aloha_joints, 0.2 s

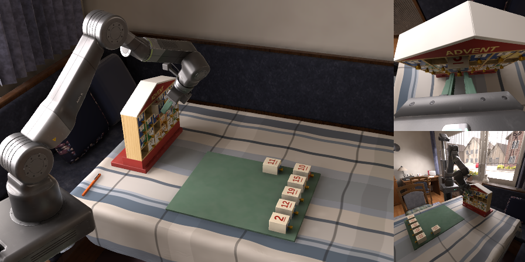R joints 1 55 56 33 84 -119, 646 51 216, -20 55 -81, 94 34 0, 21. Torso joints 499. Base. Camera -463 -1225 1134, 60 61 -52, 69 -72 -5
[0.025, 0.967, 0.977, 0.575, 1.470, -2.085, 0.19, 0.499, 0.000, 0.000, 0.000]

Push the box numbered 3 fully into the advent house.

[0.022, 0.965, 0.980, 0.576, 1.467, -2.083, 0.19, 0.499, 0.000, 0.000, 0.000]
